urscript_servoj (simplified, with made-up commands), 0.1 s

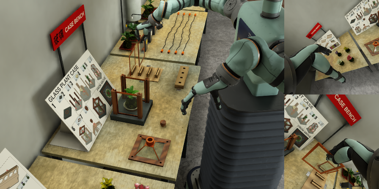R joints 39 78 -34 123 74 -96 102, 470 -334 287, 10 -1 -99, 93 -34 10, 0, tips 13 35 104, 18 43 106, 3 44 105. L joints -16 95 49 121 122 -97 61, 353 405 452, 0 0 -100, -100 0 0, 81, tips 13 10 103, 18 -89 104, 3 -89 105. Torso joints 343. Base. Camera 560 1046 1007, -5 -79 -61, -100 8 -2
right: servoj([0.6850, 1.3535, -0.5921, 2.1517, 1.2856, -1.6729, 1.7859])
right: rq_move(255)
right: set_thumb([0.013, 0.035, 0.104])
right: set_index([0.018, 0.043, 0.106])
right: set_middle([0.003, 0.044, 0.105])
left: servoj([-0.2861, 1.6605, 0.8498, 2.1060, 2.1296, -1.6990, 1.0592])
left: rq_move(0)
left: set_thumb([0.013, 0.010, 0.103])
left: set_index([0.018, -0.089, 0.104])
left: set_middle([0.003, -0.089, 0.105])
set_torso([0.343])
set_base([0.000, 0.000, 0.0000])

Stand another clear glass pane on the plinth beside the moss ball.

right: servoj([0.8373, 1.2509, -0.6632, 2.1872, 1.3803, -1.8831, 1.9552])
right: set_thumb([0.021, 0.078, 0.070])
right: set_index([0.014, 0.010, 0.083])
right: set_middle([0.004, 0.029, 0.095])
left: servoj([-0.2861, 1.6589, 0.8511, 2.1058, 2.1306, -1.7000, 1.0587])
